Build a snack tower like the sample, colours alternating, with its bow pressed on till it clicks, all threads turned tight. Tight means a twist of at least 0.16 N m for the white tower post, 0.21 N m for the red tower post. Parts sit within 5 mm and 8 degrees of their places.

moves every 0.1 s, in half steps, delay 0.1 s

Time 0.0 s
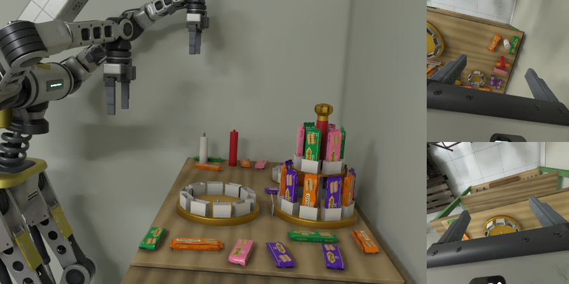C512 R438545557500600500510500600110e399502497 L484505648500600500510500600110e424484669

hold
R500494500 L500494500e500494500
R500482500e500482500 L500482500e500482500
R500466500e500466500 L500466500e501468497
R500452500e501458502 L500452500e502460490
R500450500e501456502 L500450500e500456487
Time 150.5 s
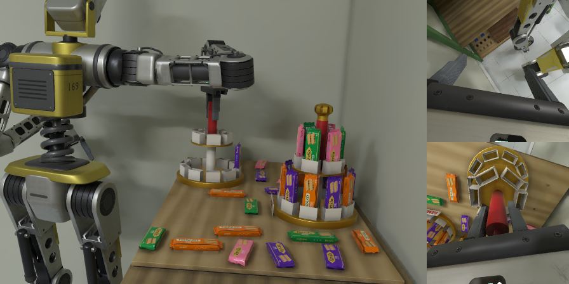C512 R502556614500600500450500587036e517514545 L384609639557578475429532437110e326585588

R500500500500384500500
R500500500500384500500
R500500500500392500500
R500500500500432500500
hold
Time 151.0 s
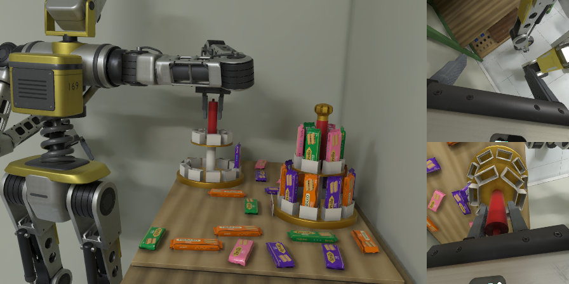C512 R502556614500600500400500502036e517514544 L384609639557578475429532437110e326585588

hold
R500500500500500500500
hold
R500500500500500500490
hold
R500500500500508500500
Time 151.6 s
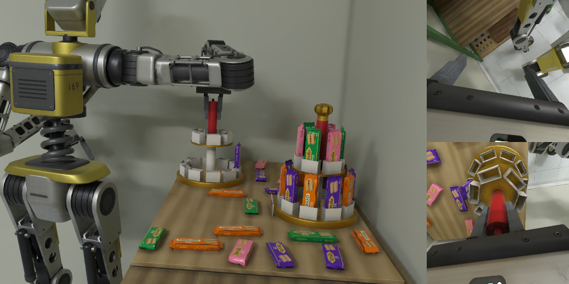C512 R502556614500600500400500498029e517514544 L384609639557578475429532437110e326585588

R498500501500550500500
R498500501500592500495
R498500501500612500500
R498500501500616500500
R498500501500616500500e503504501
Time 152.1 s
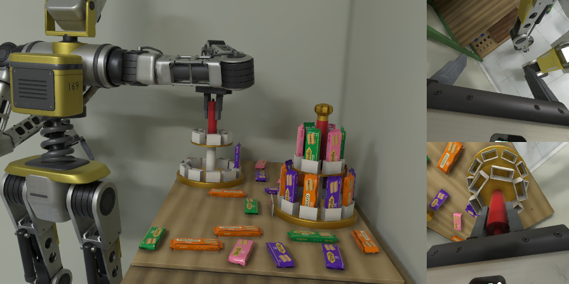C512 R502556614500600500422500562029e517514544 L384609639557578475429532437110e326585588

R498500501500616500500
R498500501500616500500
R498500501500616500500
R498500501500616500500
R498500501500616500500
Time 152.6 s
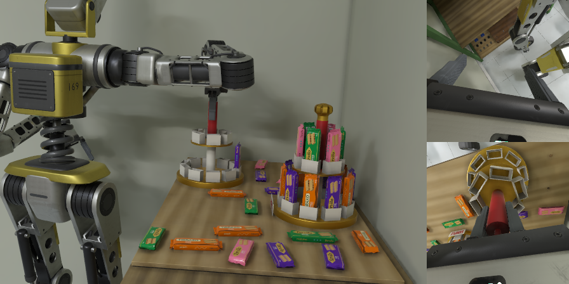C512 R502556614500600500520500598029e517514544 L384609639557578475429532437110e326585588

R498500501500616500500e501504502 Le500498500
R498500501500616500500
R498500501500616500500
R498500501500616500500
R498500501500616500500
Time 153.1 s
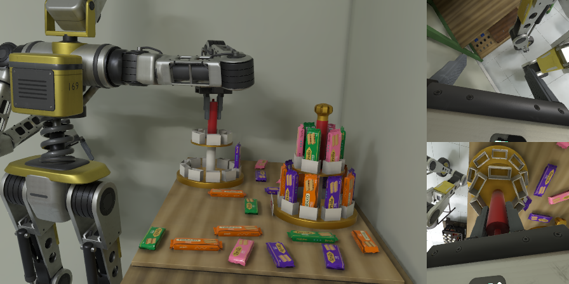C512 R502556614500600500596500527029e517514544 L384609639557578475429532437110e326585588

R498500501500616500500
R498500501500616500500
R498500501500618500500e503504501
R498500501500618500500
R498500501500616500500
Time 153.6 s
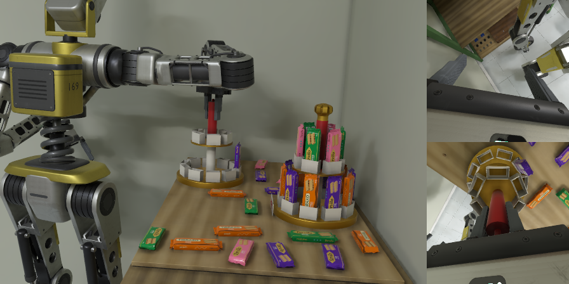C512 R502556614500600500567500426029e517514544 L384609639557578475429532437110e326585588

R498500501500616500500
R500500500500616500500
R500500500500616500500
R500500500500616500500e503504501
R500500500500616500500
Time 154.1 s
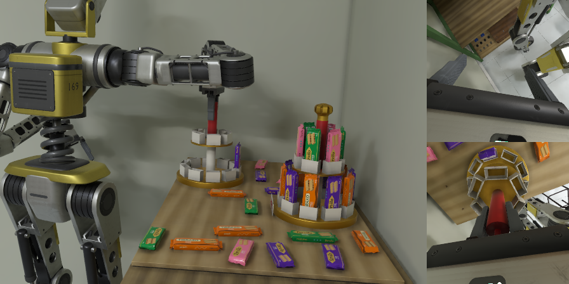C512 R502556614500600500465500406029e517513544 L384609639557578475429532437110e326585588

R498500501500608500500
R498500501500568500500
R500500500500524500500
hold
hold
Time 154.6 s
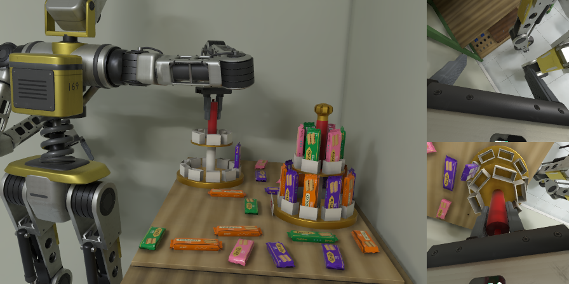C512 R502556614500600500417500445029e517513544 L384609639557578475429532437110e326585588

R500500500500500500510
R500500500500500500507
hold
hold
R500500500500474500500
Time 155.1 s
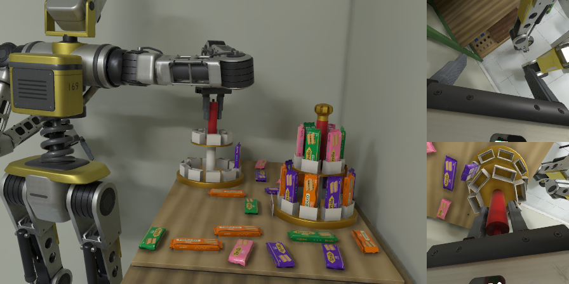C512 R502556614500600500417500445036e517513544 L384609639557578475429532437110e326585588

R500500500500426500500
R500500500500394500500
R500500500500386500500
R500500500500384500500
R500500500500384500500e501506502 Le500498500
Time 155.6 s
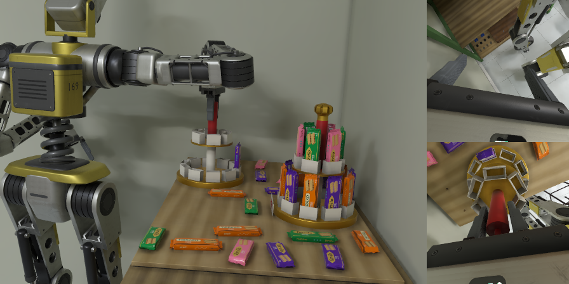C512 R502556614500600500481500402036e517513544 L384609639557578475429532437110e326585588

R500500500500384500500
R500500500500384500500
R498500501500384500500
R498500501500384500500
R500500500500384500500
